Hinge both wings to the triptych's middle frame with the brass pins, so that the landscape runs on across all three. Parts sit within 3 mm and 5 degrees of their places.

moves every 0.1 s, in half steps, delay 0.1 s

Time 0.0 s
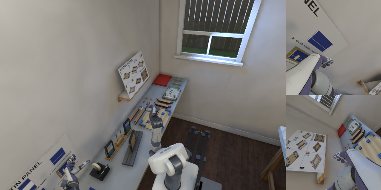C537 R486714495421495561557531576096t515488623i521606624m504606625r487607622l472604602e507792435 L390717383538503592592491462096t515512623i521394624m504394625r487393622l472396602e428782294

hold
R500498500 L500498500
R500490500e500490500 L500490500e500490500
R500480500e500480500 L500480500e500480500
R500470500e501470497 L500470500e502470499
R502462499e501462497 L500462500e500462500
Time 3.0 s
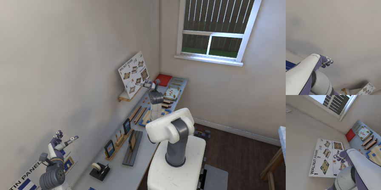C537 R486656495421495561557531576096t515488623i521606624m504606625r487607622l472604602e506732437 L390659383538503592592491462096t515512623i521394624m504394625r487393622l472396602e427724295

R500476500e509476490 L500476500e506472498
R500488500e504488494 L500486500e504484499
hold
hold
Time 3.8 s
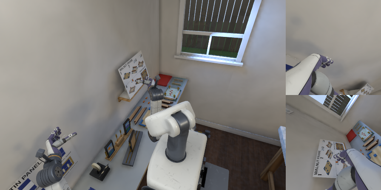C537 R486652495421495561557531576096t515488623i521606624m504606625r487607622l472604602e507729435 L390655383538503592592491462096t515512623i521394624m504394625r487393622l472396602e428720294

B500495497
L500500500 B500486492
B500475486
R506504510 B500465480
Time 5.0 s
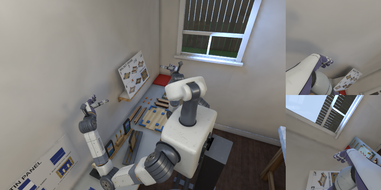C537 R543652548435495576571531563096t515488623i521606624m504606625r487607622l472604602e555729489 L426654459557503582582491444096t515512623i521394624m504394625r487393622l472396602e446720369

B514440465
B514445468
B514453472
B512461476
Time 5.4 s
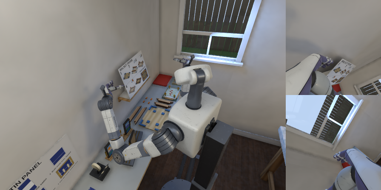C537 R571652572443495582577531556096t515488623i521606624m504606625r487607622l472604602e575729511 L446655495565503576576491436096t515512623i521394624m504394625r487393622l472396602e455720402

B509471482
B507480488
B504491494
hold
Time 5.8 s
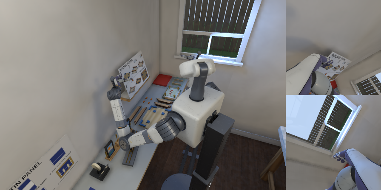C537 R585652583447495585580531552096t515488623i521606624m504606625r487607622l472604602e584729519 L456655512568503573573491432096t515512623i521394624m504394625r487393622l472396602e460720415

hold
hold
hold
hold
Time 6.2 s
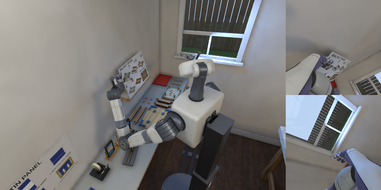C537 R584651581447495585580531552096t515488623i521606624m504606625r487607622l472604602e583729519 L455654510568502573573491432096t515512623i521394624m504394625r487393622l472396602e459720414

hold
hold
hold
hold
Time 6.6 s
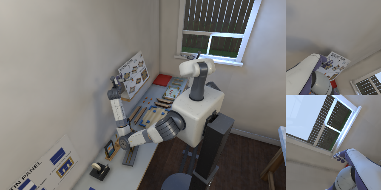C537 R584652582447495585580531552096t515488623i521606624m504606625r487607622l472604602e583729519 L456655512569503573573491432096t515512623i521394624m504394625r487393622l472396602e459720415

hold
hold
Lr500504501
Li501500500m501500500r500524499l501512505
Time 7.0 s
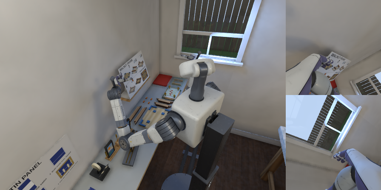C537 R585652582447495585580531552096t515488623i521606624m504606625r487607622l472604602e583729519 L456654511569503573573491432096t515512623i521394624m504394625r487393622l472396602e459720415

Li502500500m502500500r501558481l504543504
Lr502560455l507563481
Li502500500r503539450l506550456
Ll503523458
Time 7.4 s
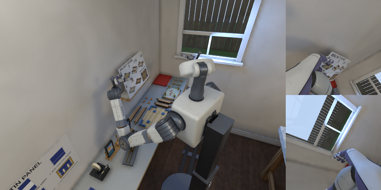C537 R584652582447495585580531552096t515488623i521606624m504606625r487607622l472604602e583729519 L455654511568502573573491432096t515512623i523395624m506394625r489457591l477451597e459720415

Lr501501489l500502475
Lr500500498l500500494
L500506500498500501500t500492501i500511501m500508500r500499496l500499496
L502520499492500507500t500488501i500515501m500512500
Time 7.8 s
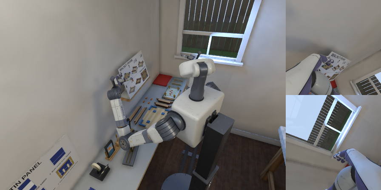C537 R584652582447495585580531552096t515488623i521606624m504606625r487607622l472604602e583729519 L455654511568503573573491432096t515512623i524395624m506394625r490461570l478462562e459720415

L504540499482498514500t500487501i500513500m500512500
L504566500470498522500t500488500i500511500m500512500
L507588502462496530500t500487500i500512500m500512500r500500499
L507600502457496534500t500487500i500512500m500512500
